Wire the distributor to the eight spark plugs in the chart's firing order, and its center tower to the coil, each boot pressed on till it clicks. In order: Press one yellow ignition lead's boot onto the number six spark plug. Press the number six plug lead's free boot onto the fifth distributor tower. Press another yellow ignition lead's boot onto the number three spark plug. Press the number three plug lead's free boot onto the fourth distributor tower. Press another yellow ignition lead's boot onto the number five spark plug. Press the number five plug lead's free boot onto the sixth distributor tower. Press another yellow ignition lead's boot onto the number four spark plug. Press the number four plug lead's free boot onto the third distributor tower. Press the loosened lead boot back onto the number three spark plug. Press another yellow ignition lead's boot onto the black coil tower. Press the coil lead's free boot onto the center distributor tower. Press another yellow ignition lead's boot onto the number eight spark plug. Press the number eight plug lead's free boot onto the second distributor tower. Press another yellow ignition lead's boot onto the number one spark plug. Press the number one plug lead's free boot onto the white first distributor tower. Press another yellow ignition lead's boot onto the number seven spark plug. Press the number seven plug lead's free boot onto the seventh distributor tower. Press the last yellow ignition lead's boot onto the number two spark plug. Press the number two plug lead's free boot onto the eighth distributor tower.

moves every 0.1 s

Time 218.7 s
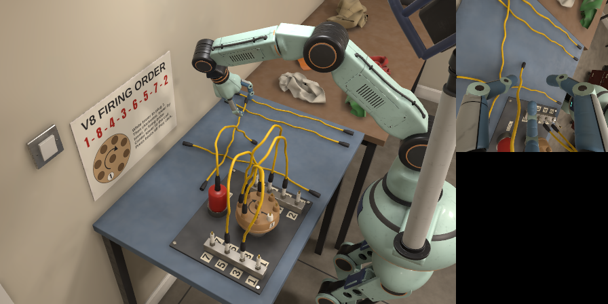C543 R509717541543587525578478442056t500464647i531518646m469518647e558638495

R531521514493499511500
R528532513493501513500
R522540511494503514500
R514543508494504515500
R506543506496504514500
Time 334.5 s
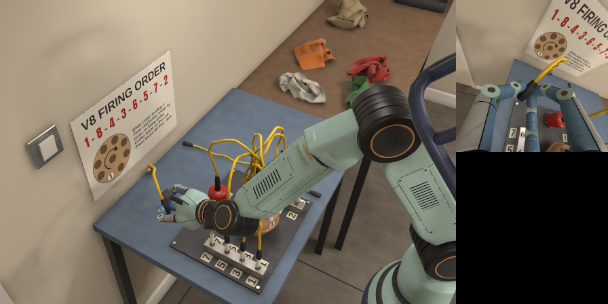C543 R461709424437548560568497573008t500481646i504506642m491504642e560615391

R531518470512523501500
R530522476515524500500
R527525487517524500500
R524527496518524499500
R518527504518524499500
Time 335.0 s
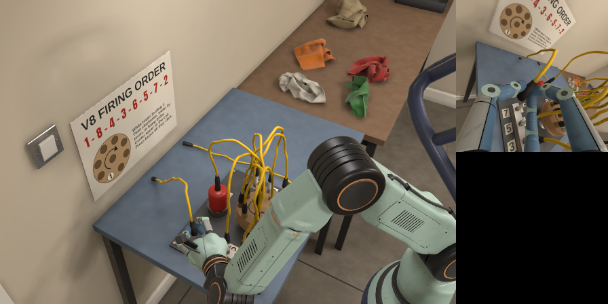C543 R478720417472525592592481534008t500481646i504506642m491504642e543630375

R514527510517525501500
R510526515516525503500
R507524518516524503500
R506521518513521504500
R506519518511518504500
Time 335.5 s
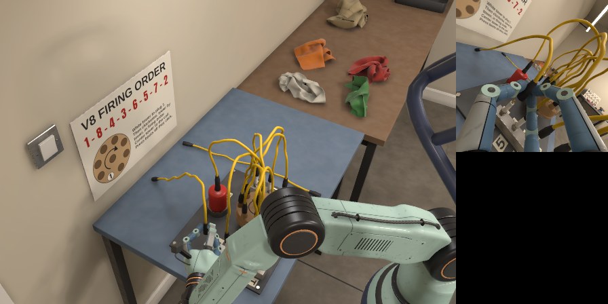C543 R484732425514499599597483486008t500481646i504505642m491504642e525660374

R504516517508513503500
R504515516505509503500
R503511513504505502500
R502509510502502501500
R502506507
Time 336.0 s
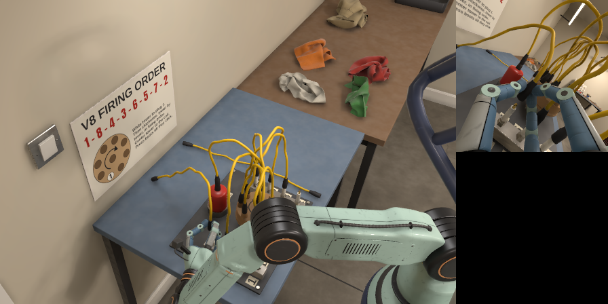C543 R486739432527492596595488472008t500481646i504505642m491504642e520674379

R501503504
R501502502501500500500
R500501501
hold
hold
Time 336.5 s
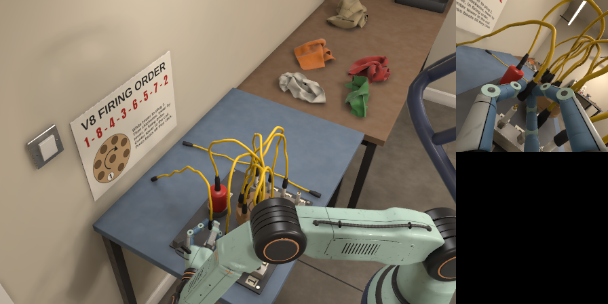C543 R486739433527491596595488472008t500481646i504505642m491504642e520675380

Ri498481492m503487495
hold
hold
hold
hold
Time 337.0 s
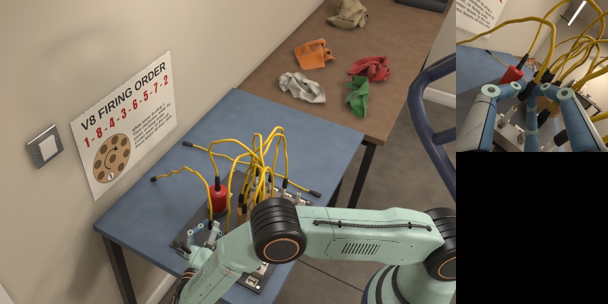C543 R486739433527491596595488472008t500482645i504506642m491505642e520675380

hold
hold
hold
hold
hold
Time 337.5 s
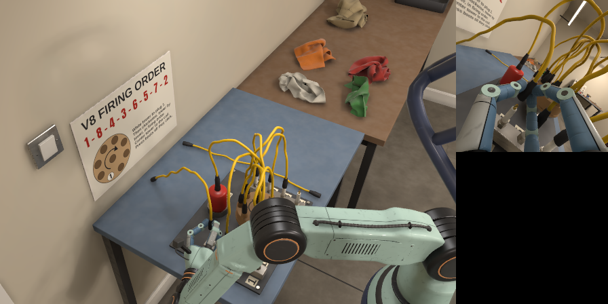C543 R486739433527491596595488472008t500482645i504506642m491505642e520675380

hold
hold
hold
hold
hold
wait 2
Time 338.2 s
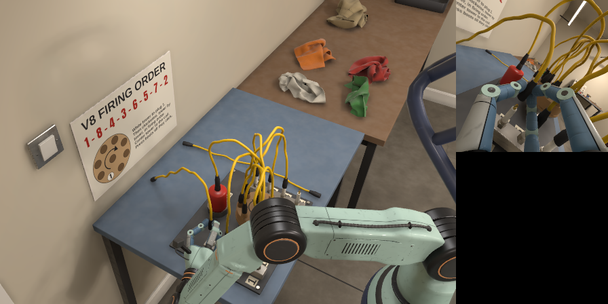C543 R486739433527491596595488472008t500482645i504506642m491505642e520675380

hold
hold
hold
hold
hold
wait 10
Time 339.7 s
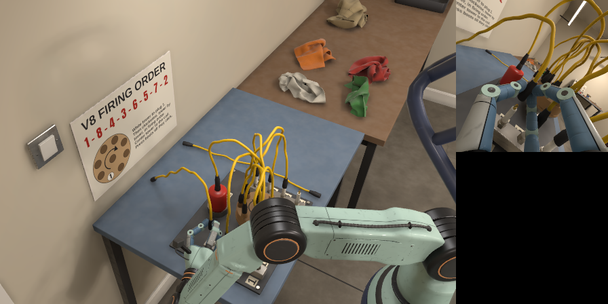C543 R486739433527491596595488472008t500482645i504506642m491505642e520675380

hold
hold
hold
hold
hold
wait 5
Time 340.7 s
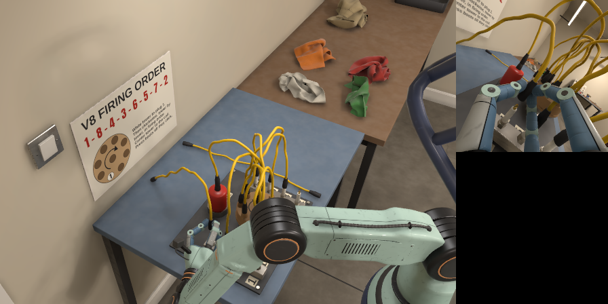C543 R486739433527491596595488472008t500482645i504506642m491505642e520675380

hold
hold
hold
hold
hold
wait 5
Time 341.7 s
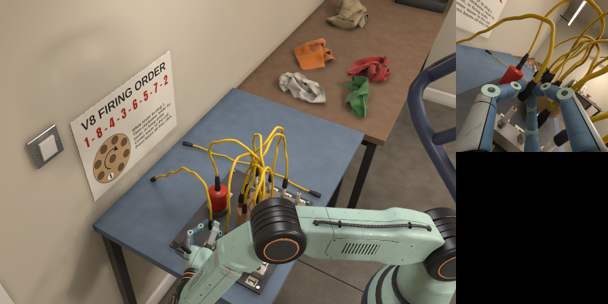C543 R486739433527491596595488472008t500482645i504506642m491505642e520675380

hold
Ri498481493m503486495
hold
hold
hold
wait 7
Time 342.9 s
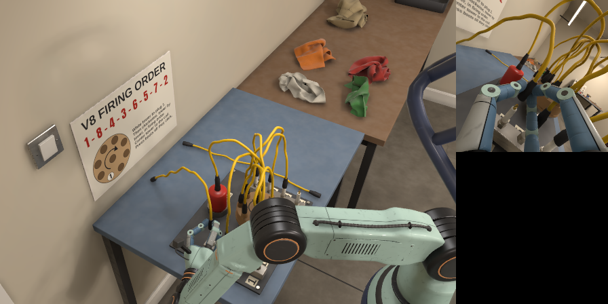C543 R486739433527491596595488472008t500482645i504506642m491505642e520675380

hold
hold
hold
hold
hold
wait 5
